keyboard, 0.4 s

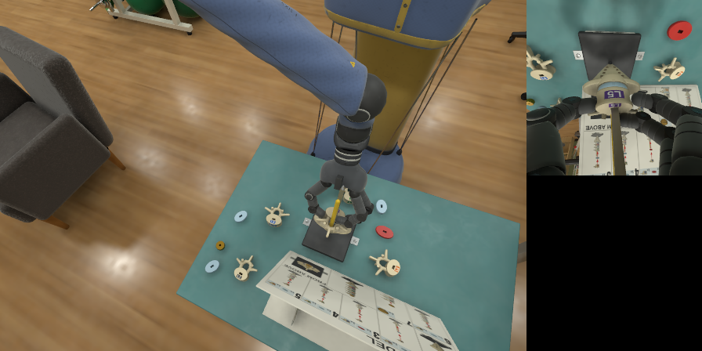R 104 735 265, -14 85 -51, 90 -11 -43, 39, tips 0 -37 163, 15 34 160, -15 15 152. Base. Camera 871, -10 87 49, 99 11 0

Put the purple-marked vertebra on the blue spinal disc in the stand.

> d3 r9 w7 z24 thumb 0 -7 3 index 0 3 5 middle 0 29 14
